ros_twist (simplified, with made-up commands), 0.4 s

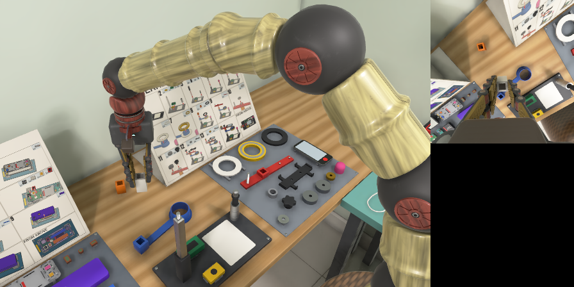R 637 146 154, 2 1 -100, -57 -82 -1, 25. Base. Camera 32 440 795, 57 -52 -64, -67 -74 0

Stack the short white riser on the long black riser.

twist: {linear: {x: -0.176, y: 0.031, z: 0.162}, angular: {x: 0.00, y: 0.02, z: -0.97}}
gripper: {position: 0.016}
cmd_vel: {linear: {x: 0.000, y: 0.000}, angular: {z: 0.000}}
